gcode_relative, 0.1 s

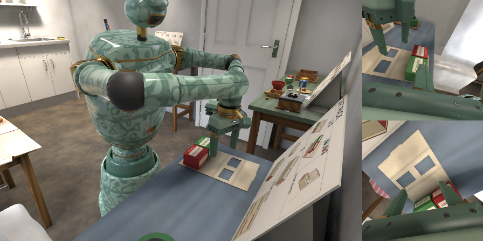R 551 -102 72, -1 -1 -100, -39 -92 1, 76. L 458 -13 85, 1 -93 -38, -100 -2 1, 0. Base. Camera 750 -671 456, -48 76 -44, 84 54 2

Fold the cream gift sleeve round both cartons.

T1 G91 G1 X6.5 Y2.1 Z-3.6 A0.3 B-0.1 C6.1 S75.9
T2 G91 G1 X-0.3 Y-3.6 Z-0.7
